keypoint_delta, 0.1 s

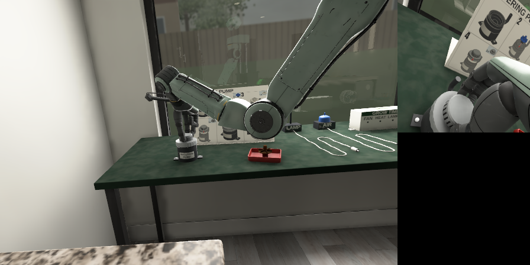R -72 220 832, 0 100 0, 39 0 92, 45, tips 16 23 148, 31 88 150, 8 86 149, -13 51 67. Base. Camera 1104, -2 25 97, 100 9 0

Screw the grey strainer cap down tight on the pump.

R496499502506500514494500486t509530492i498484497m500487496r500500500 B500500500
